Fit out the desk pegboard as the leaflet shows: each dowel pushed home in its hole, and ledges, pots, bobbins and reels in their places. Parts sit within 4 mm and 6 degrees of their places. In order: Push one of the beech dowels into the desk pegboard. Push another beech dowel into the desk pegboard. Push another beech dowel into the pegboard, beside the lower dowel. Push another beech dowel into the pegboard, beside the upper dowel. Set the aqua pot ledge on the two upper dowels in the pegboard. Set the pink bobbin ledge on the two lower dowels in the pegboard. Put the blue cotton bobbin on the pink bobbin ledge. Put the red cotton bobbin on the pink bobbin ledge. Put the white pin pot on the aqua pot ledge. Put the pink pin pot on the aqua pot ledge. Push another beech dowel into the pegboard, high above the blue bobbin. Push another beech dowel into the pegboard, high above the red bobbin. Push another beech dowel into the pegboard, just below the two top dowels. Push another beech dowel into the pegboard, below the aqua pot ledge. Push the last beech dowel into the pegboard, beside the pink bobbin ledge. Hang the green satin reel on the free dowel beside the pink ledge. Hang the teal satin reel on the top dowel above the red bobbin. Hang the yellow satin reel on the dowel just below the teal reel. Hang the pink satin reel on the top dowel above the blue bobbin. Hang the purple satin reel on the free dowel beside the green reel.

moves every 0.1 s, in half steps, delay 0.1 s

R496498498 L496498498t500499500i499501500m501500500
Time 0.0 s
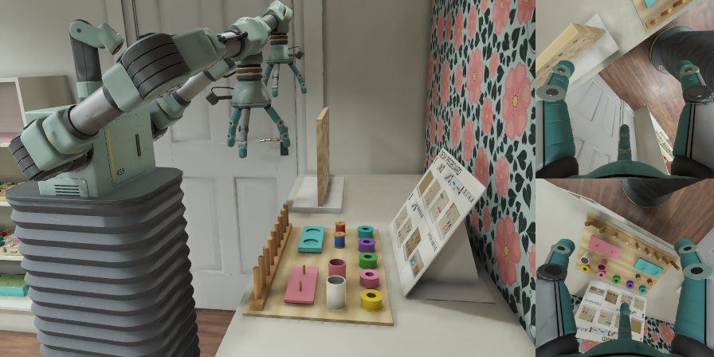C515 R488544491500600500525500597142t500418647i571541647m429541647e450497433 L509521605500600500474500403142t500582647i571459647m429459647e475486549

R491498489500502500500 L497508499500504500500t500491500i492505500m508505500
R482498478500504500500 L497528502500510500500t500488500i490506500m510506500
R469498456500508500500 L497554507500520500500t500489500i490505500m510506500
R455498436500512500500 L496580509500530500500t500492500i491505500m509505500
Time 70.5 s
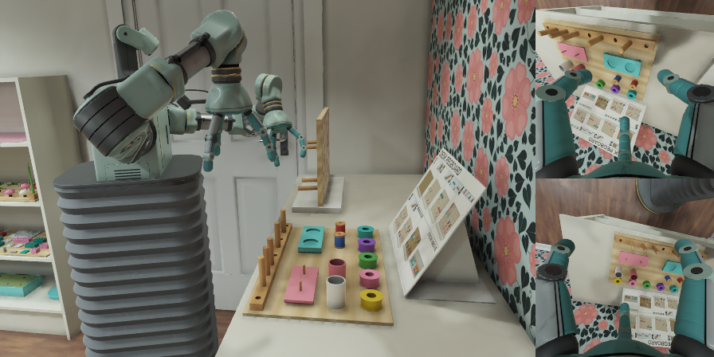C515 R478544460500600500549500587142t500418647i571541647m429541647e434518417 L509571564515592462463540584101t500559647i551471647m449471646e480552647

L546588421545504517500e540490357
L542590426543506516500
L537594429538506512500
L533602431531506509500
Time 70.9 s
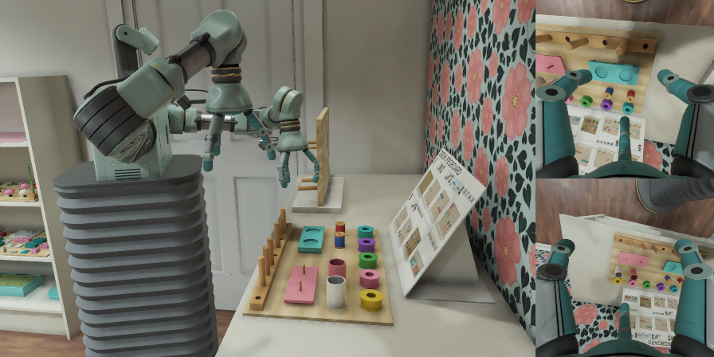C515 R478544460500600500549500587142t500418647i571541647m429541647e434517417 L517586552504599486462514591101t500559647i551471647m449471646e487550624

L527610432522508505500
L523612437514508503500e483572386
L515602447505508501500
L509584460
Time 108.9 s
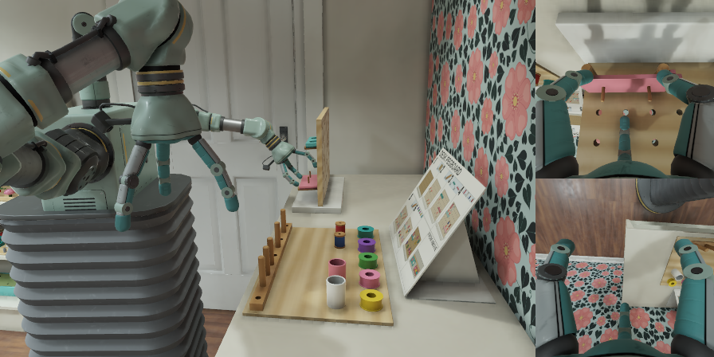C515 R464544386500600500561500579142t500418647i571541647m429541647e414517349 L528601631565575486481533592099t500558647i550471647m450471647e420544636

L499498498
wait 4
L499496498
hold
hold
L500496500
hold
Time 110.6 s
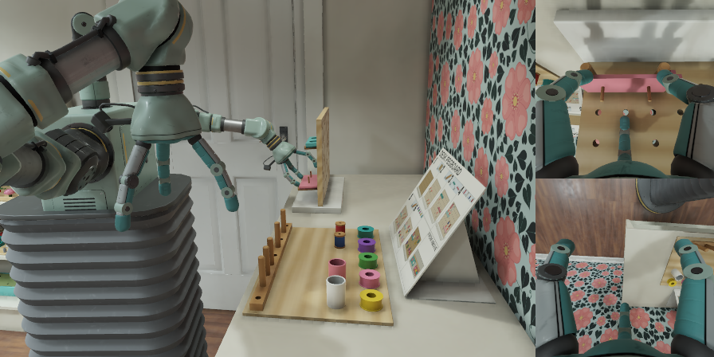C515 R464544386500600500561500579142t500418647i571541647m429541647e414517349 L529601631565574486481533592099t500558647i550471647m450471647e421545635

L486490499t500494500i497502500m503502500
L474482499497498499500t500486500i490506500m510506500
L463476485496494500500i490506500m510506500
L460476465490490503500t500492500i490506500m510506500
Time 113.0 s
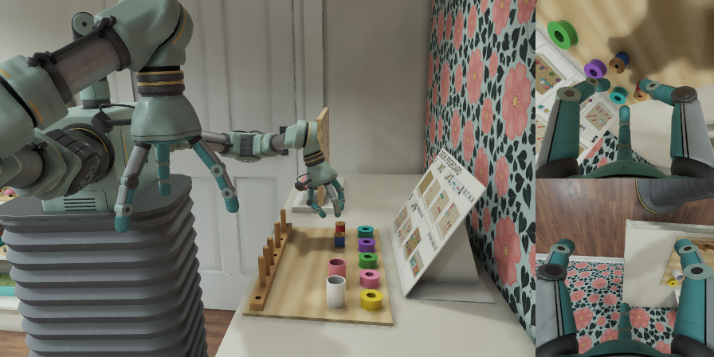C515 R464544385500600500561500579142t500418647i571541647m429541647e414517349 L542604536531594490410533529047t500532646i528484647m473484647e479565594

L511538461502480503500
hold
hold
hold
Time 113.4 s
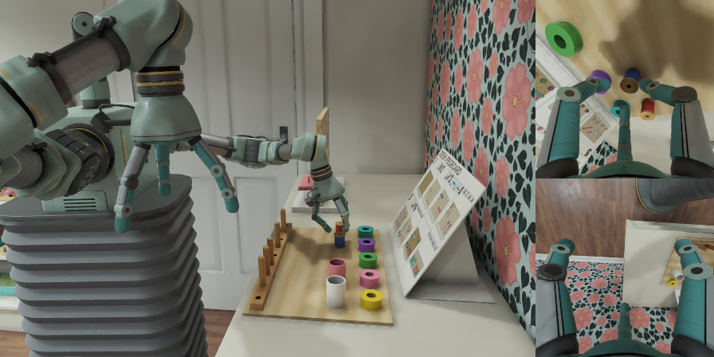C515 R464544385500600500561500579142t500418647i571541647m429541647e414517349 L545612527529596496406529516047t500532646i528484647m473484647e484568583

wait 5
L498498504
hold
hold
hold
L498502504
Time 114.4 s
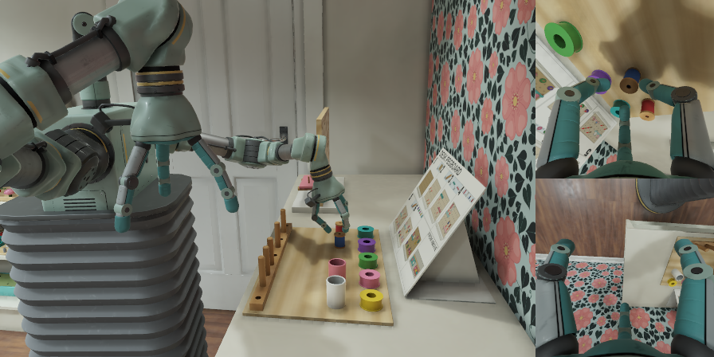C515 R464544385500600500561500579142t500418647i571541647m429541647e414517349 L545612527529596495406530516047t500532646i528484647m473484647e483568583

L498508504
L498516504
L498522504
L498530504
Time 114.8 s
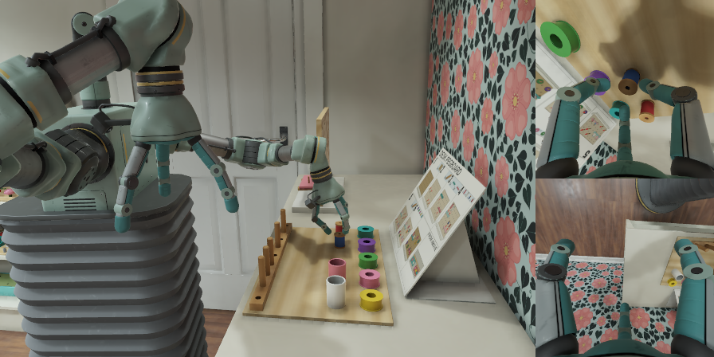C515 R464544385500600500561500579142t500418647i571541647m429541647e414517349 L545614527529596495406530516047t500532646i528484647m473484647e483569583

L498534504
L498534501
L498530501
L498518501
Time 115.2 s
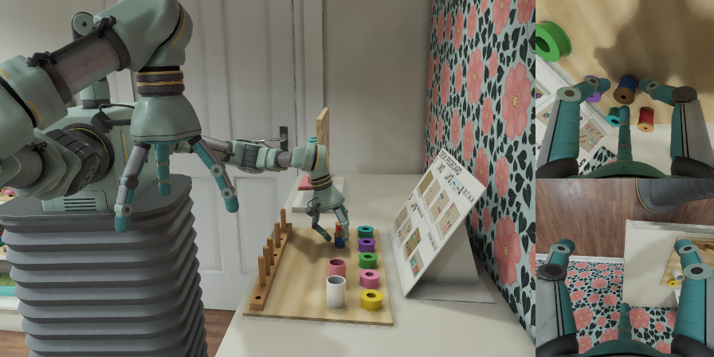C515 R464544385500600500561500579142t500418647i571541647m429541647e414517349 L545620527529596495406529516047t500532646i528484647m473484647e482572583

hold
hold
hold
L497500502t500496500i496502500m504502500
Lt500489500i491505500m504503500
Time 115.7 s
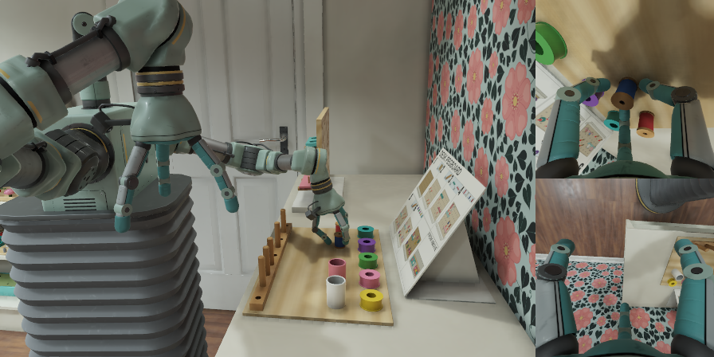C515 R464544385500600500561500579142t500418647i571541647m429541647e414517349 L545622527529596495406530516047t500532646i528484647m473484647e481574583

L497502502t500490500i495502500m504503500
Lt500495500i495503500m504503500
L498502501t500498500i497502500m504502500
L498502501i498501500m501500500
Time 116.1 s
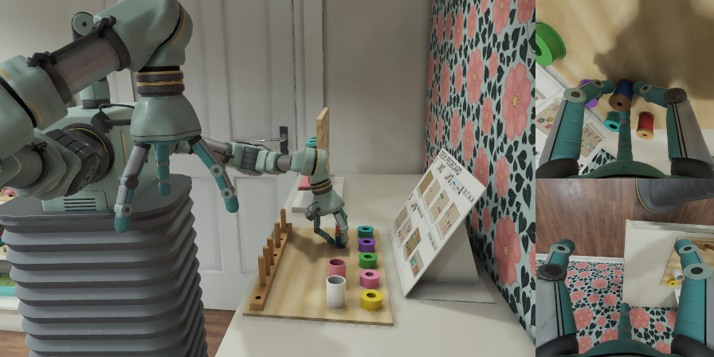C515 R464544385500600500561500579142t500418647i571541647m429541647e414517349 L545622527529596495406530516032t500522647i521488647m478488647e481574583

L498502501t500495498i494503497m505503497
L498502501t500491496i489506495m510506495
Lt500490496i488507494m512507495
hold
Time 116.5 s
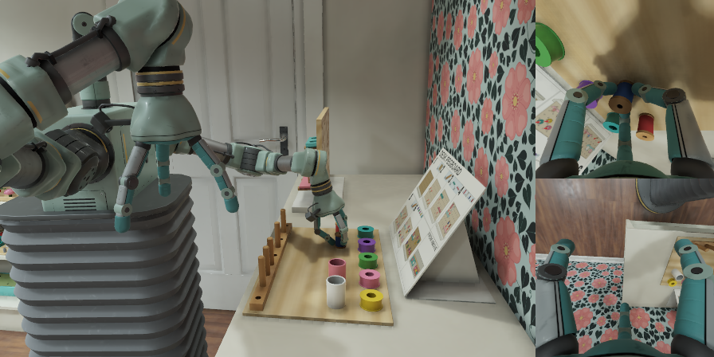C515 R464544385500600500561500579142t500418647i571541647m429541647e414517349 L545623527529596495406530516026t500520646i518489646m480489645e481575583

L498488504t500491497i488507495m512507495
L498472504
L496450512i489506495
L490436522t500492497i491504496m510506496
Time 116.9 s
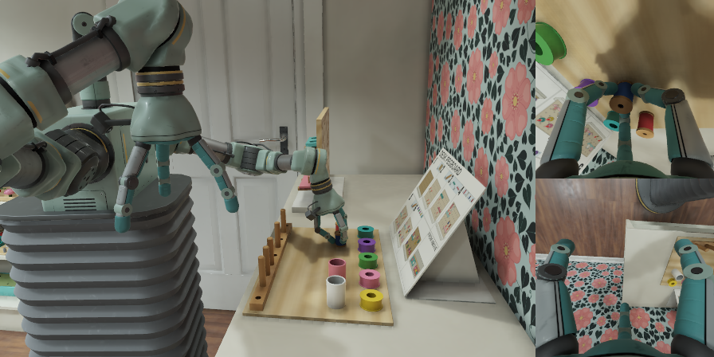C515 R464544385500600500561500579142t500418647i571541647m429541647e414517349 L545621527529596495406530516025t500519646i518491646m481489646e481574583

L481428549t500494498i492503497m508505497
L469428572t500495498i494502498m506504498
L460432596t500496498i495501498m505503498e462464581
L452438611t500497498i496501498m504502498e450466588
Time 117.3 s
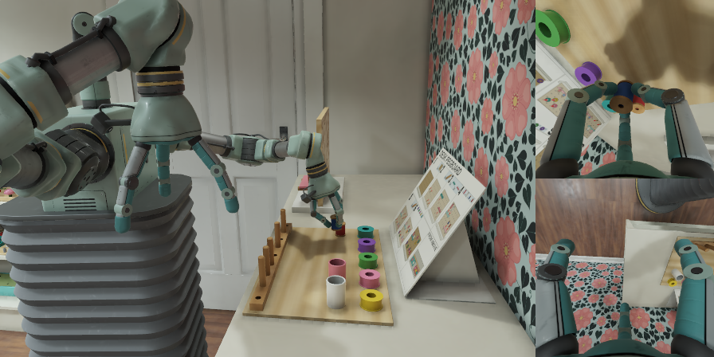C515 R464544385500600500561500579142t500418647i571541647m429541647e414517349 L542610535530595495406530516026t500519646i518490646m480489646e480568589

L450442619499502503500t500498499i497500499e441466592
L449444622i497501499
L452448622t500495498i494503497m508505496
L456450625t500493497i492504496m510506496
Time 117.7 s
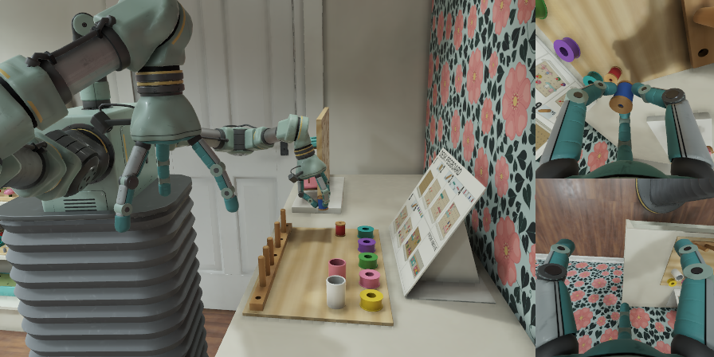C515 R464544386500600500561500579142t500418647i571541647m429541647e414518349 L535601554529596495406529516027t500520646i518489646m480488646e471562605

L459454625
L464456629t500493497i491504496m510506496
L467462632501502502500i490504496m511506495
L473464633
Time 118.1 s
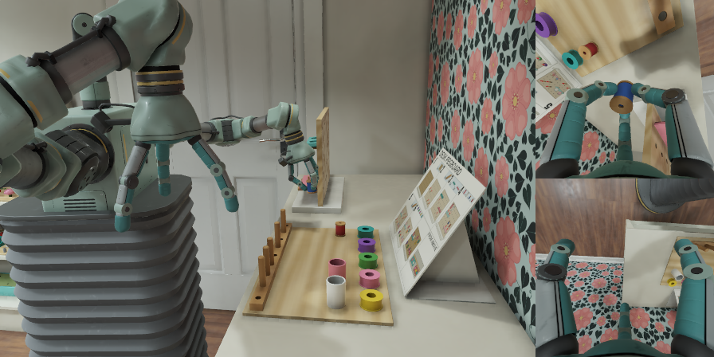C515 R464544386500600500561500579142t500418647i571541647m429541647e414518349 L529595572529596495406529517025t500519646i518490645m480489646e459555618

L479470636499502503500t500493497
L487474637
L495482639499500503500
L504486638
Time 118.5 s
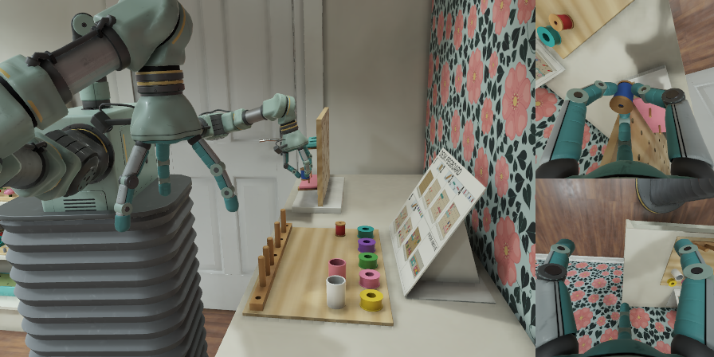C515 R464544386500600500561500579142t500418647i571541647m429541647e414518349 L526589597527596494406528517025t500519646i518490645m480489646e448551626

L512494635
L517498630
L524504621
L526506613502502499500
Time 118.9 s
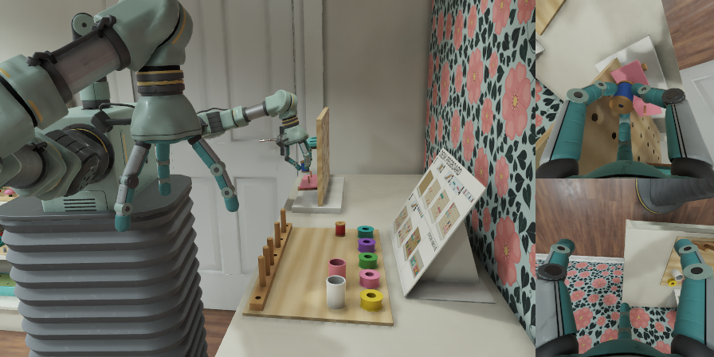C515 R464544386500600500561500579142t500418647i571541647m429541647e414518349 L529589619527596494405527517025t500519646i518490645m480489646e444549628

L528508600i490503496
L525508588
L522506568
L517506551
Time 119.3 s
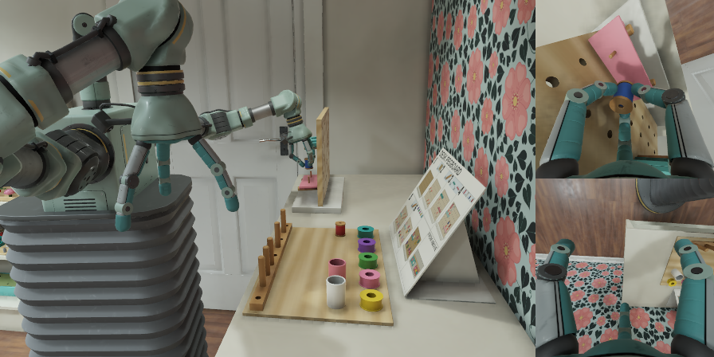C515 R464544386500600500561500579142t500418647i571541647m429541647e414518349 L533590635527596493406527518025t500519646i518490645m480489646e450550625

L509502530
hold
L498496504503500501500
hold
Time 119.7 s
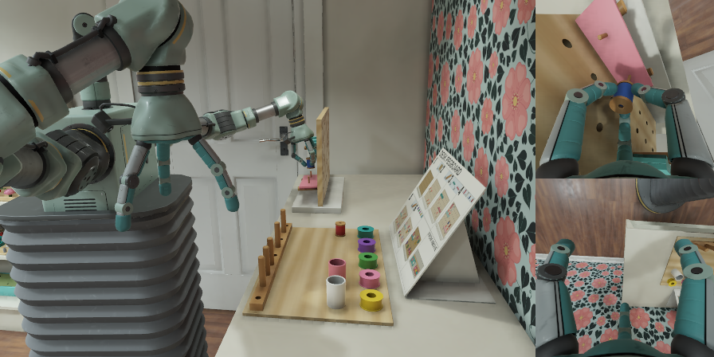C515 R464544386500600500561500579142t500418647i571541647m429541647e414518349 L535591640527596494406527518025t500519646i518490645m480489646e454549622

hold
hold
L499500498502500499500
L498504497
L496510498
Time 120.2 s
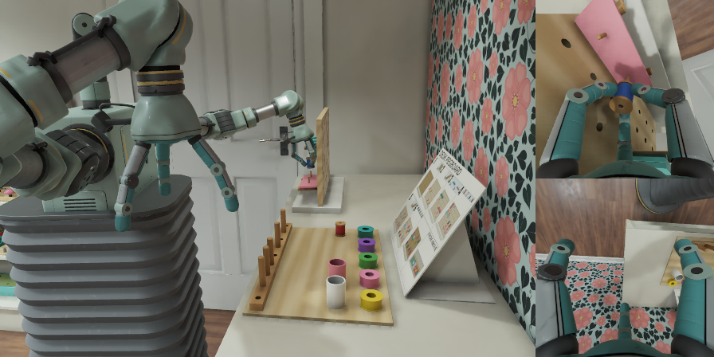C515 R464544386500600500561500579142t500418647i571541647m429541647e414518349 L535591641526596495405527519025t500519646i518490645m480489646e454549622

L495512496503500501500
L496512498
L496512498
L499514498
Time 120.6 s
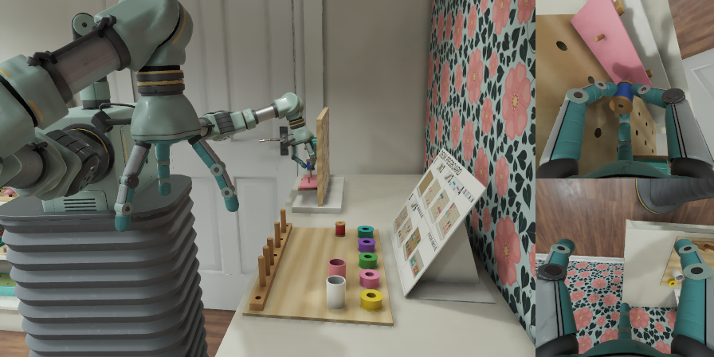C515 R464544386500600500561500579142t500418647i571541647m429541647e414518349 L535594640526596496406526519025t500519646i518490645m480489646e453550623

L499518498
L499522498
L499526498t500492497i490502497m511507495
L499524498
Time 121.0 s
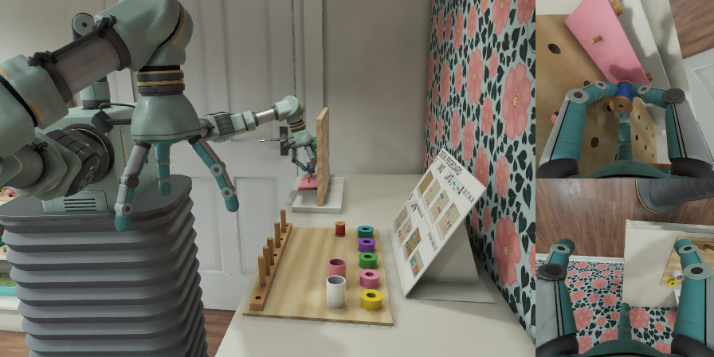C515 R464544386500600500561500579142t500418647i571541647m429541647e414518349 L535596640526596496405526519025t500519646i518490645m480489646e453552623

L499522498
L497514499t500494498i491503497m510506496
Li492503497m509505496
Lt500495498i494502498m508504497
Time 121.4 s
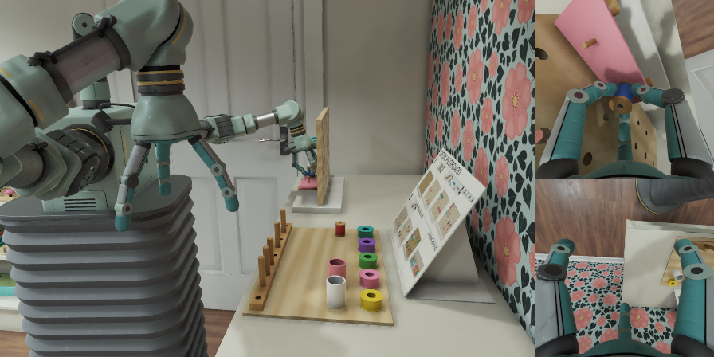C515 R464544386500600500561500579142t500418647i571541647m429541647e414518349 L536601640526596496405526519025t500519646i517489646m480489646e453553622

Lt500496498i495501498m507504497
Lt500497499i496501499m506503498
Li497500499
Lt500499499i498500499m503502499
Lt500499500i499500500m500501500
Lt500501500i501500500m499499500
Lt500503500i502499500m498499500
Lt500504500i503498500m497498500
Lt500510500i507496500m493496500
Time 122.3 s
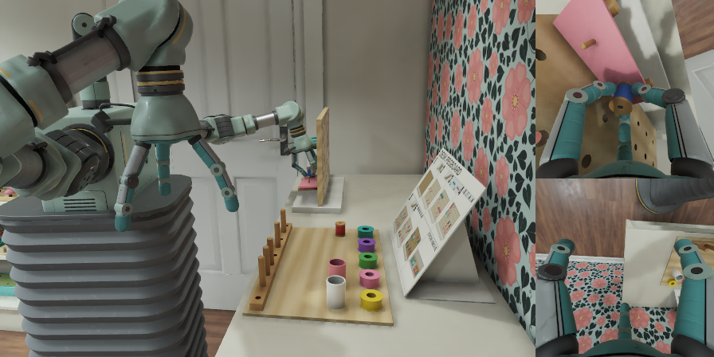C515 R464544386500600500561500579142t500418647i571541647m429541647e414518349 L536601640526596496405526519029t500520646i519488646m478487646e453554622

Lt500509500i507496500m494497500
Lt500507500m497498500
Li503499500
Li502500500
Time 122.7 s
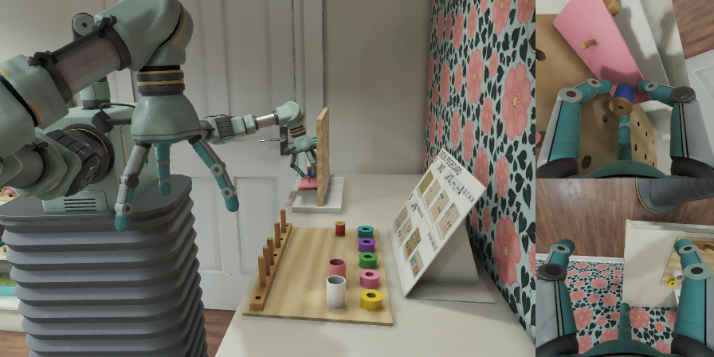C515 R464544386500600500561500579142t500418647i571541647m429541647e414518349 L536601640526596496405526519046t500530646i526484646m472484646e453554622

L497490499
L495482499
L489468497
L482454494
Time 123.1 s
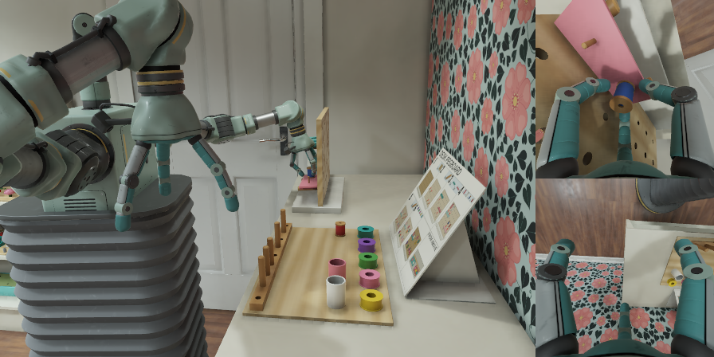C515 R464544386500600500561500579142t500418647i571541647m429541647e414518349 L535600640526596496405526519047t500531646i527484646m472484646e453553622

L477446481
L473448463499498498500
L470460439
L468474419
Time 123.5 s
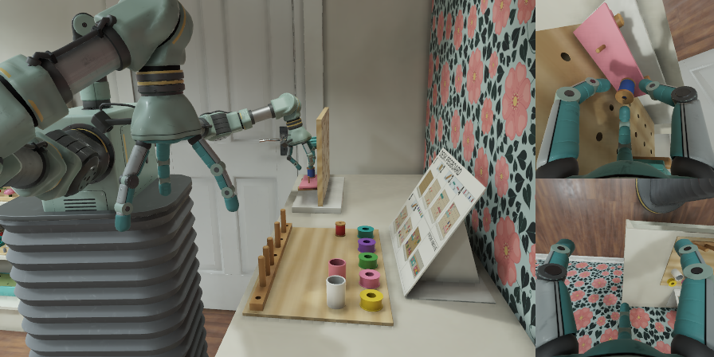C515 R464544386500600500561500579142t500418647i571541647m429541647e414518349 L532592637527596496406527519047t500531646i527484646m472484646e449551625

L465488402498498501500
L465498388498496501500
L468508377
L473516367497496499500
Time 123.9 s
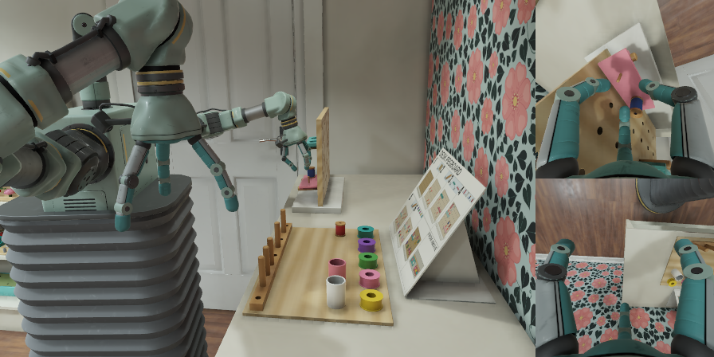C515 R464544386500600500561500579142t500418647i571541647m429541647e414518349 L527591621527596497405527517047t500531646i527484646m472484646e443549628

L485524362497496499500
L495532360499496498500
L510536361499496498500
L523538364500496496500e567546457
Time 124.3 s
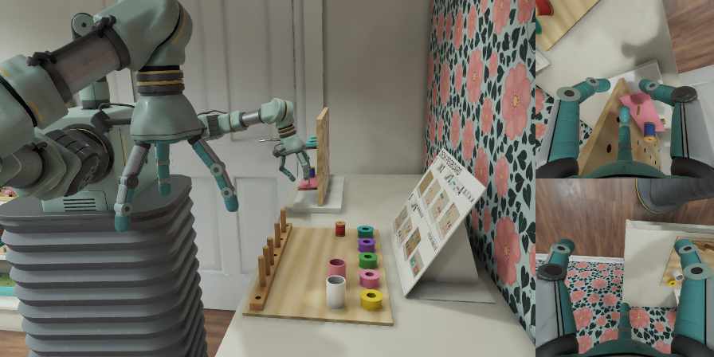C515 R464544386500600500561500579142t500418647i571541647m429541647e414518349 L525595599528596497405528515047t500531646i527484646m472484646e443551628

L540538369
L551540371
L559538378499498498500
L565538379499496498500
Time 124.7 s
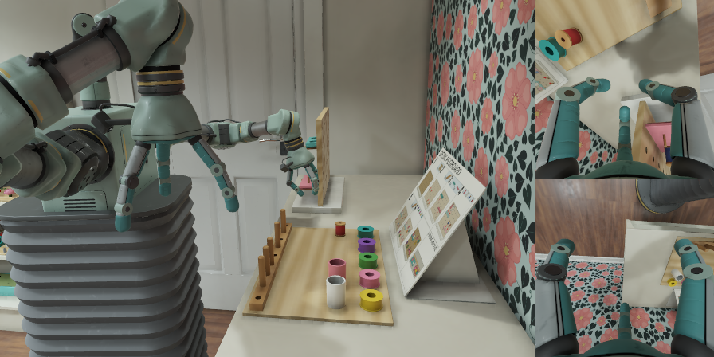C515 R464544386500600500561500579142t500418647i571541647m429541647e414518349 L530601580529596497405529513047t500531646i527484646m472484646e455558620

L570538383
L574538386499496498500
L568534396497496499500
L557530412
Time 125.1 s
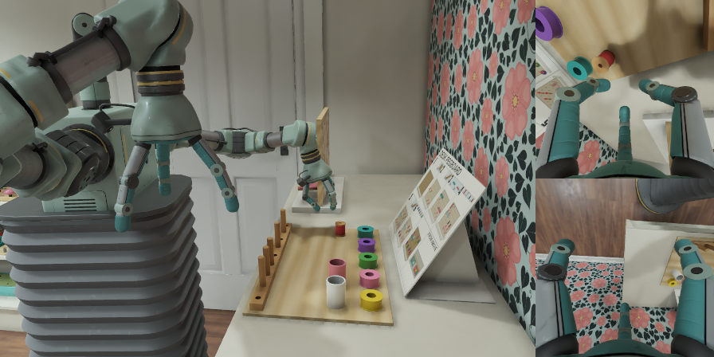C515 R464544386500600500561500579142t500418647i571541647m429541647e414518349 L541608561529596497405529511047t500531646i527484646m472484646e470564606

L539520437
L521510464499498498500
L506502487
hold
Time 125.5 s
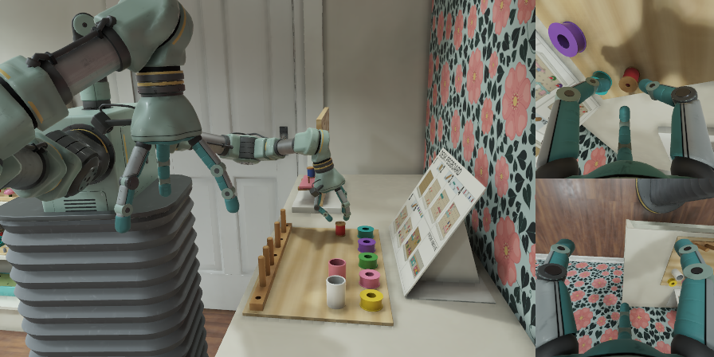C515 R464544385500600500561500579142t500418647i571541647m429541647e414518349 L549612548529596497405529509047t500531646i527484646m472484646e478567594

hold
hold
L499502503
L497508502
L497516502
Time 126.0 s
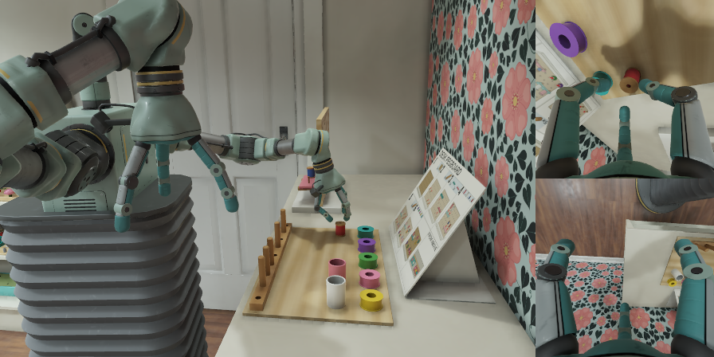C515 R464544385500600500561500579142t500418647i571541647m429541647e414518349 L549612548529596497405530509047t500531646i527484646m472484646e478568594

L497524502
L498532504
L497536502
L497534502
